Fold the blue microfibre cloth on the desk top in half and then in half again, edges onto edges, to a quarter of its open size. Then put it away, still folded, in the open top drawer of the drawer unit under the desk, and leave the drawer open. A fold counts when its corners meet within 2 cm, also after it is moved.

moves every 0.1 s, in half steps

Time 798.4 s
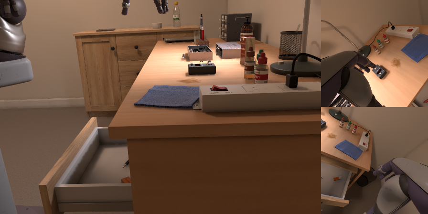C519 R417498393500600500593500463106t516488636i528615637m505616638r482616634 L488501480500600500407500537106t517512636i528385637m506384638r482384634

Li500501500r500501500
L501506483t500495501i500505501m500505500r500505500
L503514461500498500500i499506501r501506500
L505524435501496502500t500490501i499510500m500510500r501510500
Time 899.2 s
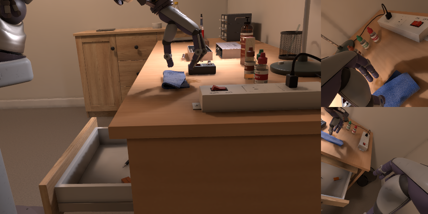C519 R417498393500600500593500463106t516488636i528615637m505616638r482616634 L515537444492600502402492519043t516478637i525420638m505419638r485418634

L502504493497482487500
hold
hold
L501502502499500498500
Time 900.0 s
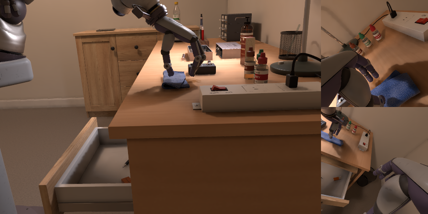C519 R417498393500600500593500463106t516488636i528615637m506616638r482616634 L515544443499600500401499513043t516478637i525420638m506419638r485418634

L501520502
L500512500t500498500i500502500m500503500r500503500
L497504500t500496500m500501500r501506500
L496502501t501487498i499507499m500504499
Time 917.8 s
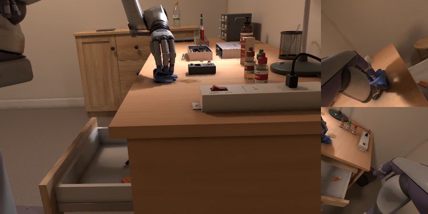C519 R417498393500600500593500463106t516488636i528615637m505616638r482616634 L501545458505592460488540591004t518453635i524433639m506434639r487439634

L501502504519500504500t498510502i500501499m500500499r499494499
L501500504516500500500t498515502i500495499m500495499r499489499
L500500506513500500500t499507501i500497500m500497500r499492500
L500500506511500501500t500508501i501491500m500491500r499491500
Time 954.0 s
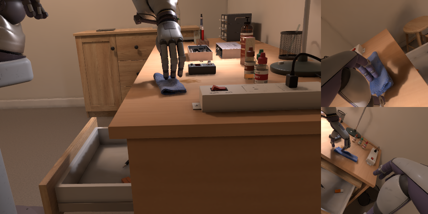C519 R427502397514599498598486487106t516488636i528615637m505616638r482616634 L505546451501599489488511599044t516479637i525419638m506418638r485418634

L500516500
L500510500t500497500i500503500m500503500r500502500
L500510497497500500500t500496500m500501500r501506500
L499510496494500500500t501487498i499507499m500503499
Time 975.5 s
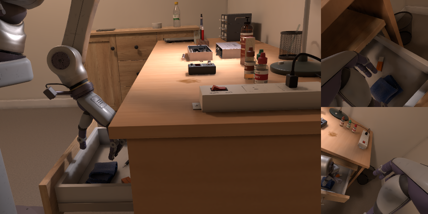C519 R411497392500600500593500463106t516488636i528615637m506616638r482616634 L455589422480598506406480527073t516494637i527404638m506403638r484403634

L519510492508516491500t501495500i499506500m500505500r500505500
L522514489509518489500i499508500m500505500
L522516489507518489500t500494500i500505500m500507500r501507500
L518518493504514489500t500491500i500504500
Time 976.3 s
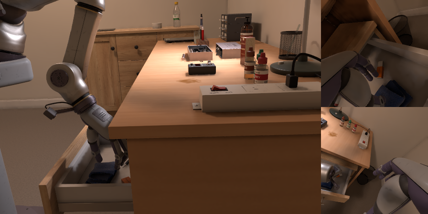C519 R411497392500600500593500463106t516488636i528615637m505616638r482616634 L462598420498599513409493542045t517479637i525417638m506417638r485416634

L497528500494500490500t500496500i499507500m500505500r500505500
L497528500495500491500i499506500m500506500r500505500
L498526501496500493500t500496500r500505500
L498520501t500497499i500504499m500501499r501507500
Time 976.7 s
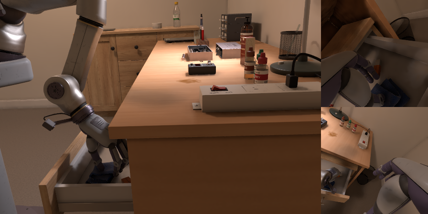C519 R411497392500600500593500463106t516488636i528615637m506616638r482616634 L462604420504599510409500542035t517475637i525424638m505423638r486423634

L500514500499500496500t500493498i500506498m500502499r501508500
L498510501t499496500i500502500m500504500r500502500
L497504503t500498500i500502500m500501500r500503500
L496500501t500494499i500504500m500502500
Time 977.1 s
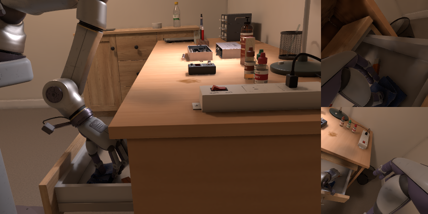C519 R411497392500600500593500463106t516488636i528615637m505616638r482616634 L461605420506599510409501542027t517470636i524428638m505425638r486428634

L496500501t501487497i499509498m500504499r500504500
L496502501t501487497i499508498
L497502503t501490497i499506498m500505499r500503500
L495500504t500494498i500504499m500504499r500503500
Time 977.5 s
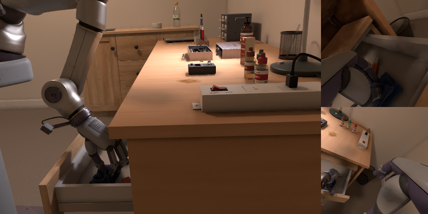C519 R411497392500600500593500463106t516488636i528615637m506616638r482616634 L461605421506599510409501542008t518458633i524436636m506430637r487432634

L494500502i500504499r500503500
L496500501t500496500m500502500
L496500501m500502500r500502500
L496500501t500496499i500504499
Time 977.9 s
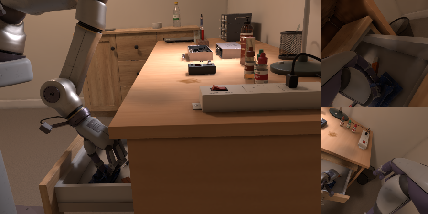C519 R411497392500600500593500463106t516488636i528615637m505616638r482616634 L460605421506599510409501542006t517457634i524437636m505433636r487435634

L496500501t500495499i500505499m500503500r500502500
L497498503i500506499r500502500
L498496501r500502500
L497492497501504504500t501494498i499507498m500503499r500502500
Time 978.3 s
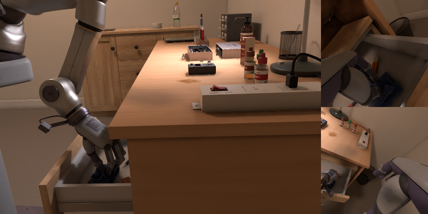C519 R411497392500600500593500463106t516488636i528615637m506616638r482616634 L459605421506599510409501542005t517457634i523437637m505434637r487437634

L494490492502506506500t501493498r500502500
L492492491504508507500
L492500491504510507500
L495502491504508507500t500492498i499507498m500502500r500501500
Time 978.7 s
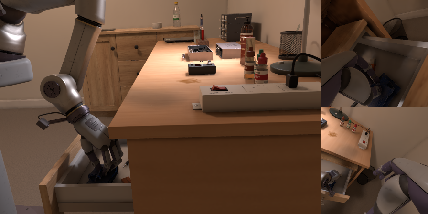C519 R411497392500600500593500463106t516488636i528615637m505616638r482616634 L457604420501599512412495548004t518457635i523437637m506436636r487439634

L496504493504506505500
L497502497i499508498m500503500r500501500
Lt500491497i499509498m500503499r500502500
Li499509497m500503499
Lt500490497i499509497m500503499r500502500
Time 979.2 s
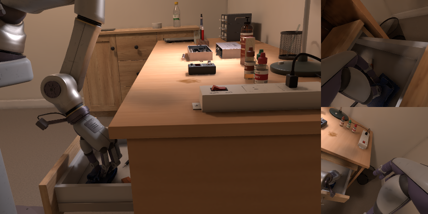C519 R411497392500600500593500463106t516488636i528615637m506616638r482616634 L457604419500599514413493549003t518457635i523438638m505437637r488441634

Li499509497m500504499
L498502501499500498500
L497506500496500495500t500489496i499510497r500501500
L497506500495498494500
L498504501495498494500r500501500
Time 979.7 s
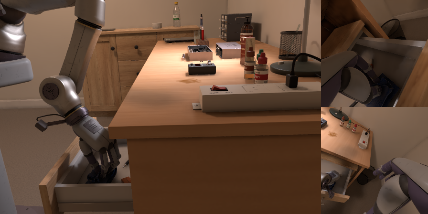C519 R411497392500600500593500463106t516488636i528615637m506616638r482616634 L456605419503599511413497549002t518457635i523438638m506438637r488442634

L501504502495494494500t500493497i499506497m500501499r500498500
L503502500493490495500t499500500i500501499m500499500r499494500
L504500499492488494500t499508501i501494500m500494501r499489500
L506500500492488494500t499507502i500496500m500496501r499493500
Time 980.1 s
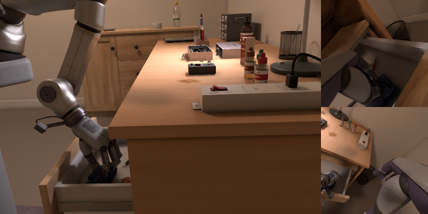C519 R411497392500600500593500463106t516488636i528615637m505616638r482616634 L457605419506600507410503543006t517459636i523437638m506436637r487437634

L503500500493488495500t499511501i501491500m500493500r499492500
L503500503493488495500t499510501i501495500
L501500502496492495500m500497500
Lt500506500
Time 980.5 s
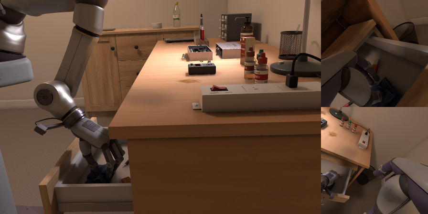C519 R411497392500600500593500463106t516488636i528615637m505616638r482616634 L458605419510599503407508536023t516469637i524429638m506429638r486429634

hold
L500500500
Lt501503501i500499500m500498500r500498500
L500494500501500504500t501502501
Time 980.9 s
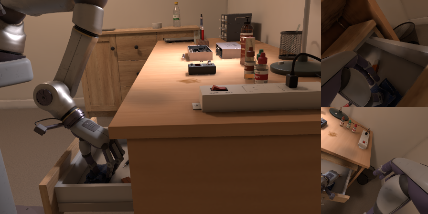C519 R411497392500600500593500463106t516488636i528615637m506616638r482616634 L458605419510599503407508536026t516472637i524429638m505429638r486428634

L502488499502498509500t501503501i500497500m500497500r500497500
L506480500505496512500
L507476502507494515500t500501500i500497500m500497500r500498500
L508474504507490518500t500499499m500498500
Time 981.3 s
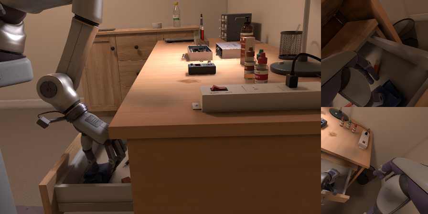C519 R411497392500600500593500463106t516488636i528615637m505616638r482616634 L458601419501600506406499533032t517474637i524426638m505426638r486425634

L511476507507486518500t500499499i500498500m500498500r500498500
L509482508506488513500i500498500m500498500r500498500
L507488505503490510500t500501500
hold
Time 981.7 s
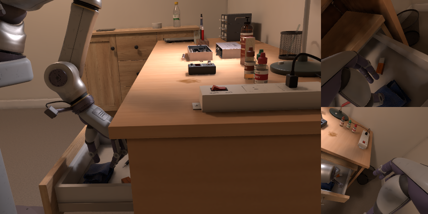C519 R411497392500600500593500463106t516488636i528615637m506616638r482616634 L460597421489599510404487524033t517473637i525424638m505423638r486423634

L502498499
L500500500501500502500
L500500500
hold
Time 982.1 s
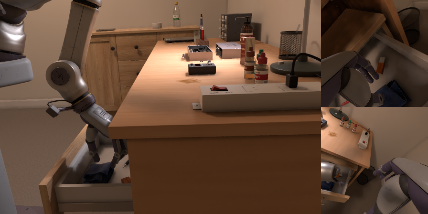C519 R411497392500600500593500463106t516488636i528615637m506616638r482616634 L460597421488599510404486523034t517474637i525424638m506423638r486423634

L500502500499500498500t500497500i500503500m500503500r500503500
L500514503497498490500i500502500m500501500
L498526504496498483500t500492499i500505499m500503499
L498532501496498485500t500499500i500501500m500501500
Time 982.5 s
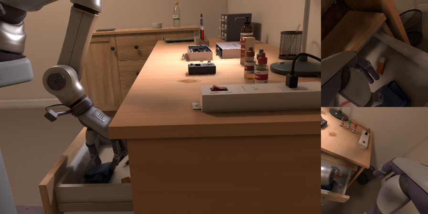C519 R411497392500600500593500463106t516488636i528615637m505616638r482616634 L460599421494599508403493523028t517470637i524426638m505425638r486426634

L498532501498498491500t500495499i500504499m500503499
L500524500t500502500i500499500m500501500
L500516500t500500501i500501500m500502500r500502500
L498508501t500500501m500499500r500505500
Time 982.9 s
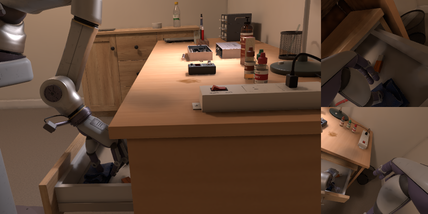C519 R411497392500600500593500463106t516488636i528615637m505616638r482616634 L460605421498600508402497522025t517469636i524428637m506427637r486426634

L494504502t500494499i500503500m500501500
L494502502t500498500m500504500
L494502502501500502500t500498499i500501500m500501500r500502500
L496500501500500503500t500494499i500502500m500501500r500502500
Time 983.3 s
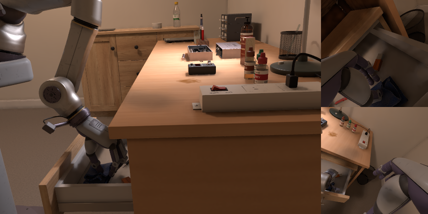C519 R411497392500600500593500463106t516488636i528615637m506616638r482616634 L459605422498600508402496522019t517465636i524430637m505429637r487431634

L496500501500500503500t500498501i500503501m500503501r500505500
L496500501
L494500500501500502500t500499501i500504500m500505500r500505500
L494502502501500504500t500497500i499506499m500506499
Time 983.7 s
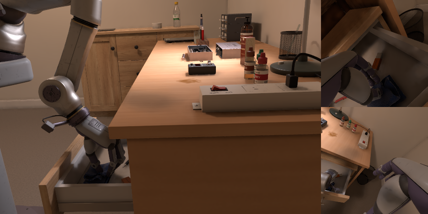C519 R411497392500600500593500463106t516488636i528615637m506616638r482616634 L458605422496600508403495522013t517462637i524433638m505433638r487436634

L494502502501500504500t500496500m500506500
Lt500497499i500502499m500501499r500503500
Lt500491497i500505499m500502499r500504500
Lt501485495i499509497m500504498
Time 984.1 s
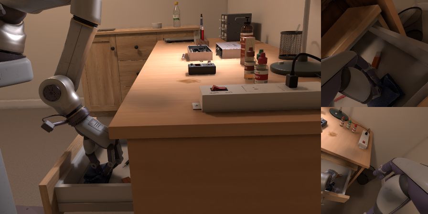C519 R411497392500600500593500463106t516488636i528615637m506616638r482616634 L457605422494599508403492522005t517458636i523438637m506436637r487440634

hold
hold
L500500500r500501500
L500498500m500504498
L500496500t501487495
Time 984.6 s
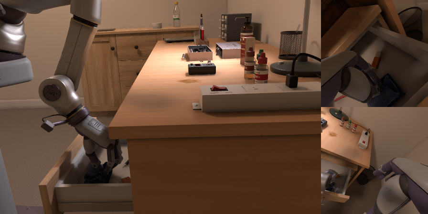C519 R411497392500600500593500463106t516488636i528615637m505616638r482616634 L457605422494599508403493522001t517456636i523438637m506438637r488442634

L502494499
L502492499
L500492500
Li499509497
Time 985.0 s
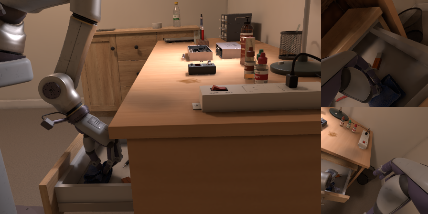C519 R411497392500600500593500463106t516488636i528615637m505616638r482616634 L457603422494599508403493522001t517456636i523438638m506438637r488442634

hold
hold
L499500496500504500500
L498500491500508500500
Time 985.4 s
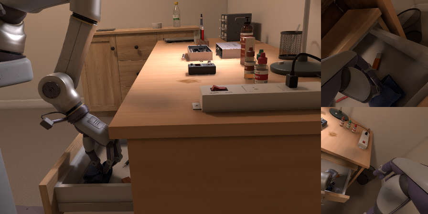C519 R411497392500600500593500463106t516488636i528615637m505616638r482616634 L457603421494599509403493524001t517456636i523438638m505438637r488442634

L498498488500508500500
L498498486500510500500
L498500486500512500500
L496500485500512500500
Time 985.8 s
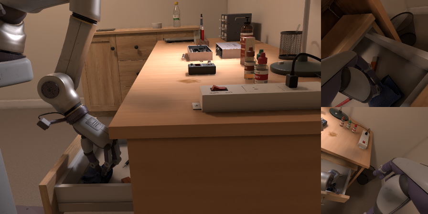C519 R411497392500600500593500463106t516488636i528615637m506616638r482616634 L456603418495599509405493531001t517456636i523438638m506438637r488442634

L497500490500510500500
L498500491500506500500
hold
hold
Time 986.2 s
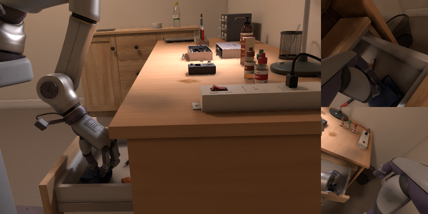C519 R411497392500600500593500463106t516488636i528615637m506616638r482616634 L456603417496599509407493535001t517456636i523438638m506438637r488442634

hold
L498492501
L500484503500498500500
L498478504
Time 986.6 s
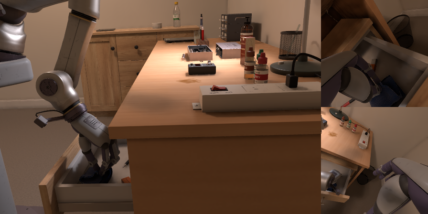C519 R411497392500600500593500463106t516488636i528615637m505616638r482616634 L456601417496599509406493534001t517456636i523438638m506438637r488442634

L495476504500496500500
L497480503
L498486504501498502500
hold
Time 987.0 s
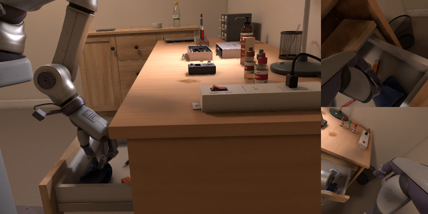C519 R411497392500600500593500463106t516488636i528615637m506616638r482616634 L455597418495599509406492532001t517456636i523438638m505438637r488442634

L500498500500498500500
hold
hold
L499500493
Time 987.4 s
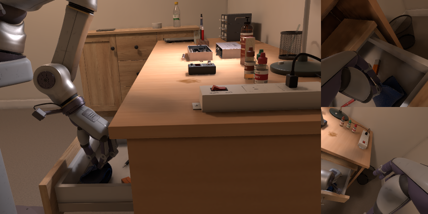C519 R411497392500600500593500463106t516488636i528615637m506616638r482616634 L455597418495599509405492532001t517456636i523438638m505438637r488442634

L500502487
L500506484500502500500
L503510485
L501514486500502500500
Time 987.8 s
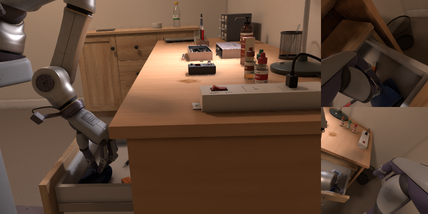C519 R411497392500600500593500463106t516488636i528615637m505616638r482616634 L455598414495599509406492532001t517456636i523438638m505438637r488442634

L501516489500502500500
L502516493
L503516497
L502514499
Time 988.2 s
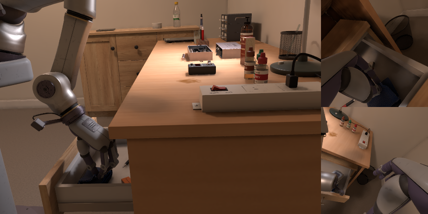C519 R411497392500600500593500463106t516488636i528615637m506616638r482616634 L456602413495599510406492533001t517456636i523438638m505438637r488442634

L500510500
L500504500
hold
hold
L500504500498502494500
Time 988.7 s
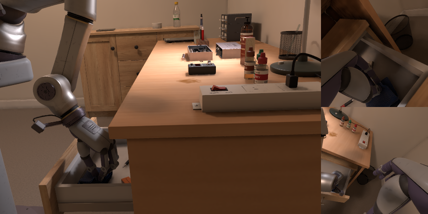C519 R411497392500600500593500463106t516488636i528615637m506616638r482616634 L456603413495599509406492533001t517456636i523438638m505438637r488442634

L498508501495502491500
L496510501498500494500
L500508500t501488496m500503499
L503504497499500496500t500492498i500506498m500501500r500498500
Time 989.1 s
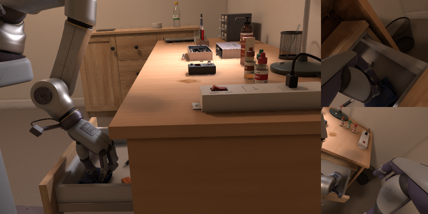C519 R411497392500600500593500463106t516488636i528615637m505616638r482616634 L456604413500600508406497534001t517456636i523438638m506438637r488442634

L506500498498500494500t500500499i500501499m500499500r500495500
L507500496t499509501i501494500m500494501r499493499
L509500498t499506501i500498500m500498500
L506500498t499512501i501492500m500493500r499491500
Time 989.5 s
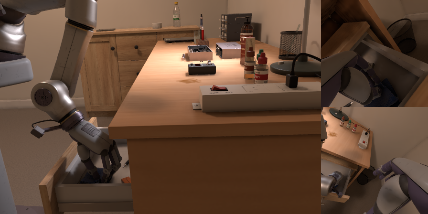C519 R411497392500600500593500463106t516488636i528615637m506616638r482616634 L457605413502600507406500534010t517461636i524435638m505434638r487436633

L506500498t500508501i500497500m500498500r500496500
L506500498t500513500i501493500m500493500r499492500
L506498498t500507500i500498500m500498500r500498500
L504492499501500504500t500510499i501494500m500494500r499493500
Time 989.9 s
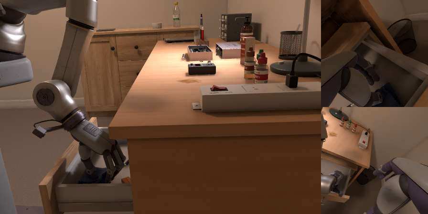C519 R411497392500600500593500463106t516488636i528615637m505616638r482616634 L459604412502600507406500534027t516472637i524429638m506428638r486428634

L503482500502498509500t500506500i500497500m500497500r500497500
L504470505504492515500t500503500i500495500m500495500r500495500
L505464509508488522500t500499500m500496500r500497500
L505468509507488520500i500497500r500497500
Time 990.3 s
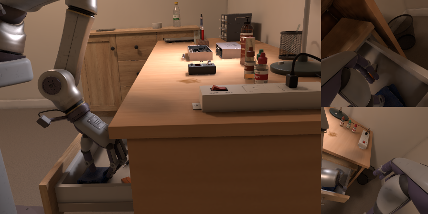C519 R411497392500600500593500463106t516488636i528615637m505616638r482616634 L459599413491599510405488529037t516477637i525424638m506423638r486423634

L504476507504488515500t500498500
L501488504502492509500
hold
hold
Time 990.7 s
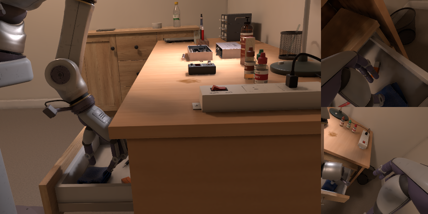C519 R411497392500600500593500463106t516488636i528615637m505616638r482616634 L459595414483598511405481523037t516475637i525422638m505422638r486422634

hold
L497502521503494495500t500499500r500502500
L492502543505488490500t501494499i500503499m500502499r500505500
L489506559507482486500t500495500i500504500m500505500
